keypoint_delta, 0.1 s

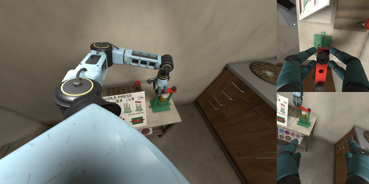R 523 305 -58, -11 58 81, 89 -31 34, 112, tips 19 -66 131, 19 66 131, -19 66 131, -19 -66 131. L 136 510 379, 0 100 0, -26 0 97, 29, tips 19 23 131, 19 -23 131, -19 -24 131, -19 23 131. Base. Head 49 54. Camera 758, 0 81 58, 100 0 0

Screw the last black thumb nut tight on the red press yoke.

R500500500 L501499501473501482524501515t500500500i500500500m500500500r500499500 B500500500 E499500
